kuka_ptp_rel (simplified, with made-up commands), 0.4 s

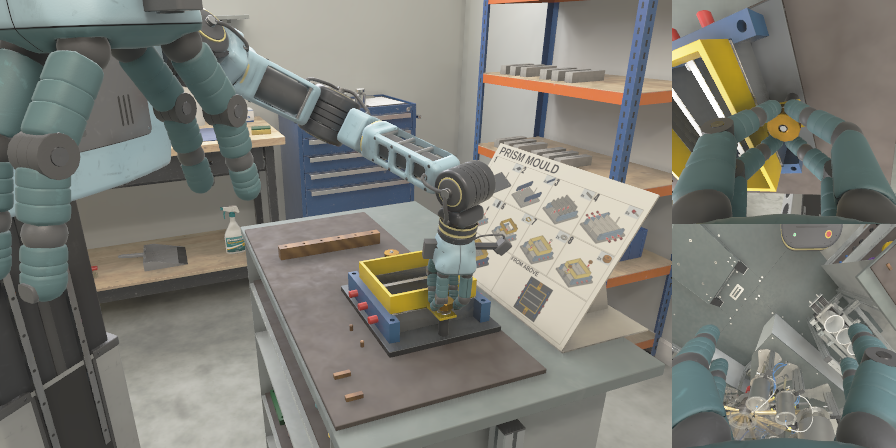R joints -42 132 60 105 -59 90 139, 425 -199 454, 0 0 -100, 0 100 0, 112, tips 19 -66 131, 19 66 131, -19 66 131, -19 -66 131. L joints 36 55 -54 86 -121 88 -36, 428 391 90, -13 13 -98, 48 -86 -18, 2, tips 20 8 130, 19 -10 131, -19 -9 131, -19 9 131. Torso joints 885. Base. Camera 631 -369 539, -44 82 -37, 89 46 -3

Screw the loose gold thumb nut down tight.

L: PTP_REL {A1 3.91, A2 1.01, A3 -5.55, A4 -0.36, A5 2.51, A6 -1.53, A7 -50.25}
L: GRIP(2.6)
L: SET_index({index_x 0.0, index_y -0.9, index_z 0.8})
L: SET_middle({middle_x 0.0, middle_y -1.5, middle_z 0.1})
L: SET_ring({ring_x 0.0, ring_y 1.3, ring_z -0.9})
